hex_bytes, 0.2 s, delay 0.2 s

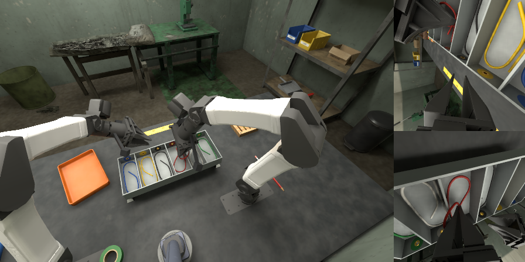R -65 552 365, -44 89 13, -81 -33 -48, 3. L -196 539 418, 71 61 35, -53 79 -30, 22. Camera 1443, 0 75 66, 100 0 0

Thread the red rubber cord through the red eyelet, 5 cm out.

7DC81883C7E8835863FF38307A38C784B88B82DB4D
